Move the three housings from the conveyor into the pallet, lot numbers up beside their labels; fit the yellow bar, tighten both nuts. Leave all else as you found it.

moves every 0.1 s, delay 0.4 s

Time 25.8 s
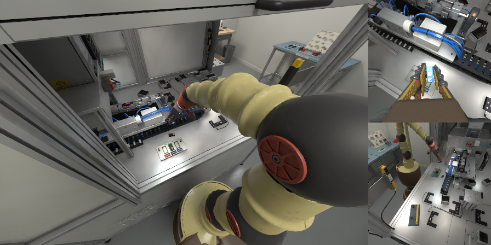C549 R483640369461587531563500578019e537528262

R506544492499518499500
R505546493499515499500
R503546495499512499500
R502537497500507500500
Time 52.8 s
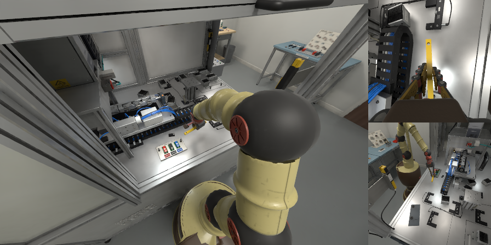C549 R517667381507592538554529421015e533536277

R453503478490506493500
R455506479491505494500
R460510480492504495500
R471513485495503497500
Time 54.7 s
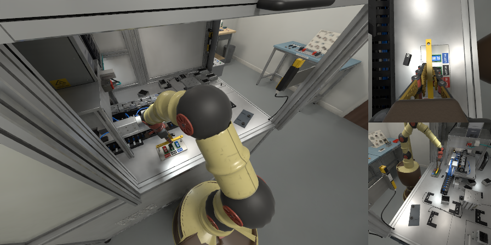C549 R477676362526596513544500410015e512543291

hold
hold
R501501498
R501502497
R501501498
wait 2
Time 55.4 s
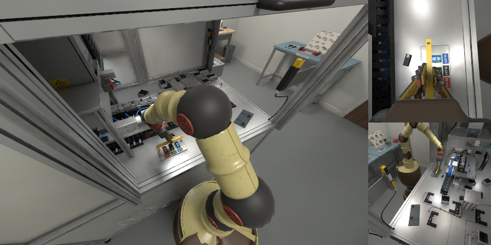C549 R477677361526596513544500410015e512543291

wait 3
R501500499
R501502499
R501502499
R501501500
R501501500
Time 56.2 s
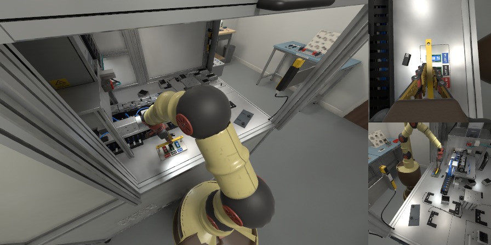C549 R477678361526596513544500410015e512543292

R502502500
R502503499
R501504499
R501506499
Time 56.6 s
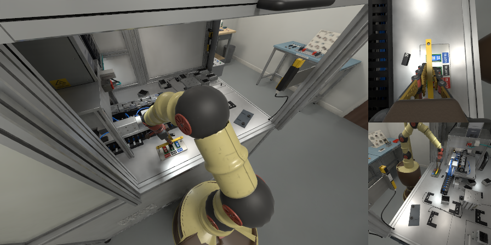C549 R477679361526596513544500410015e511544292

R501507500
R501507500
R502505499
R502503499500500501500
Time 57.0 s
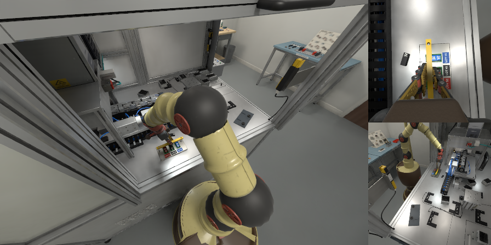C549 R477682361526596513544500410015e510545293

R501502499
hold
hold
R502500499500500500511
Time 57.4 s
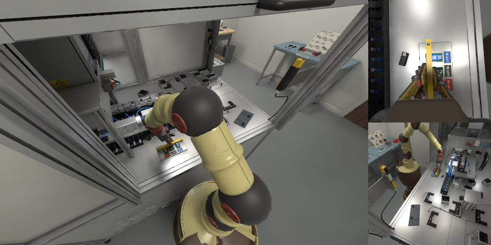C549 R477684361526596513545500410015e510546294

hold
hold
hold
hold
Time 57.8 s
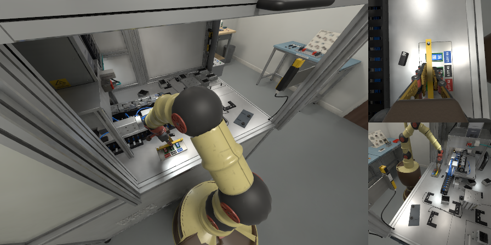C549 R477685361526596513544500410015e509546295

hold
hold
hold
R501487500
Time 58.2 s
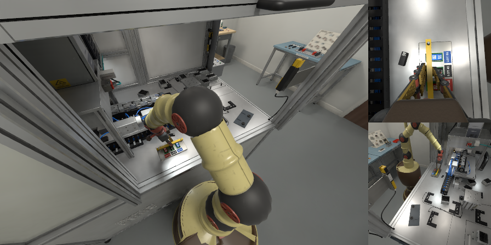C549 R477685361526596513544500410025e509546295

R504475500500498500540
R516467505502490500540
R530469509504481499540
R542477514506472499540
R549488517506467499540
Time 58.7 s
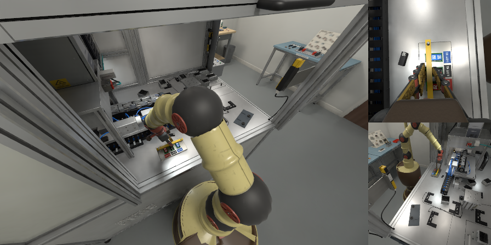C549 R477680361526596513545500411026e512544292

R552494518506465498540
R551494518505465496540
R548495516504467495540
R545495515503470494539
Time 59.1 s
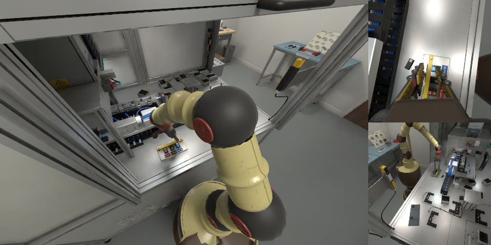C549 R491671366520594527571505430040e525538280

R541496513503474493500
R535497511502478493500
R532498510501481493500
R531497510500481493500
